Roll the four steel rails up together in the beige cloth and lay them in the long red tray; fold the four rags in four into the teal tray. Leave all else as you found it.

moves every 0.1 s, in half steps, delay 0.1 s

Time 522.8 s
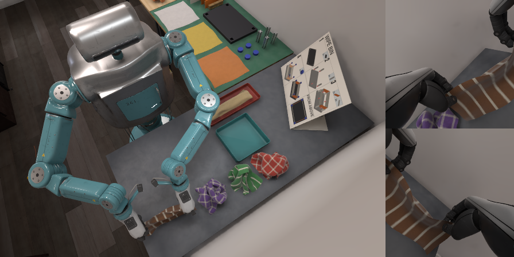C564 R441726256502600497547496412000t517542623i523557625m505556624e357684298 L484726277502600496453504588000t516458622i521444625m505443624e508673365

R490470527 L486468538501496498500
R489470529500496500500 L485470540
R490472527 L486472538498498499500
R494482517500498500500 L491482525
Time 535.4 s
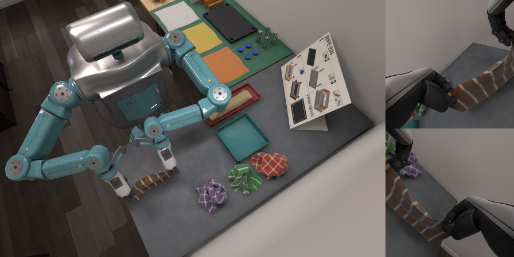C564 R425722290501600499553498415000t517543623i523557625m505556624e338682304 L466723315501600499447502585000t516458622i521444625m505443624e517675371

R497520505503500502500 L498522503503500502500
R502524497503500502500 L502522497503500502500
R508524491503500502500 L505524492503500502500
R508524486503500502500 L508524486503500502500
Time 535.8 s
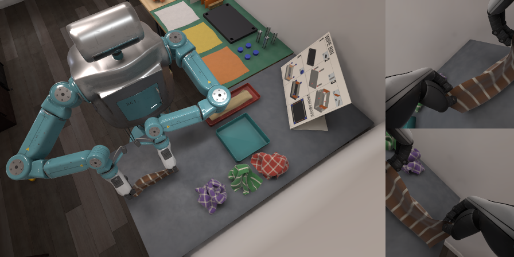C564 R424728291499600501553502415000t517542623i523557625m505556624e338684304 L465728317499600502447498585000t516458622i521444625m505443624e517679372

R510522485503500502500 L510522485503500502500
R511520483503500502500 L511520483503500502500
R513516480505500503500 L514518481505500503500
R515514476505500503500 L516514477505500503500
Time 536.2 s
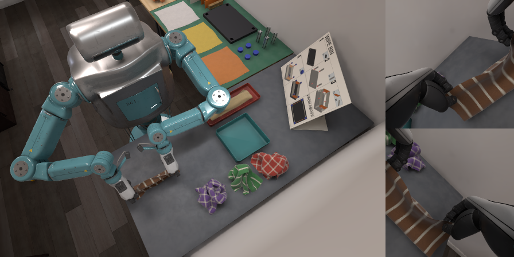C564 R426732289498600504553504415000t517542623i523557625m505556624e340685304 L467732314498600504447495585000t516458622i521444625m505443624e517680372

R518514476505500503500e520498491 L516512475505500503500
R516514475505500503500 L516514475505500503500
R516512475505500503500 L516514475504500505500
R516512475505500503500 L516512475504500505500
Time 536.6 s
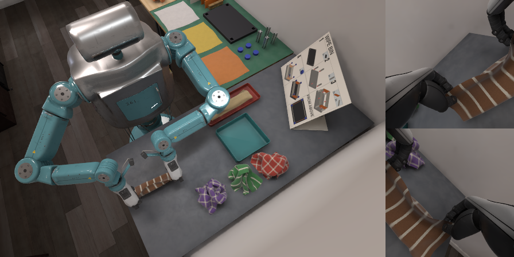C564 R429735283495599509553510416000t517542623i523557625m505556624e346686302 L471736308495599509447490584000t516458622i521444625m505443624e516681372

R517512473505500503500 L517512473505500503500
R517510473505500503500 L517512473505500503500e494494491
R517510473505500503500 L516510475507500504500
R517508473505500503500 L517506473505500503500
